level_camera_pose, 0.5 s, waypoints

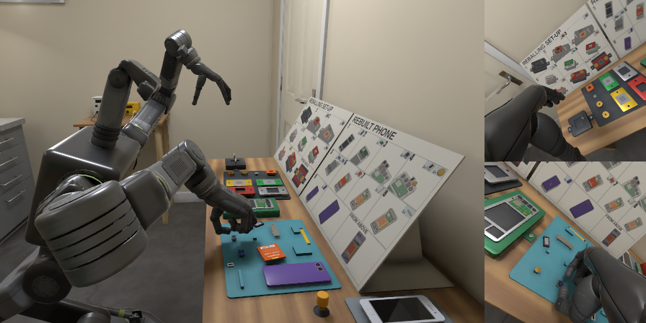R -19 398 650, 0 100 0, 99 0 12, 6, tips 17 32 106, 18 63 107, 7 43 74, -10 41 65, -22 39 59. L -110 148 1127, 0 100 0, -99 0 -13, 96, tips 15 12 123, 21 -106 124, 4 -106 125, -13 -107 122, -28 -104 102. Base. Camera 419, 0 31 95, 100 0 0
R495599413500600500599500512006t500500500i500500500m500500500r500500500l500500500 L472537532500600500401500487096t500500500i500500500m500500500r500500500l500500500 B500500500

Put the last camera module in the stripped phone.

R495603412500600500599500512007r500500499
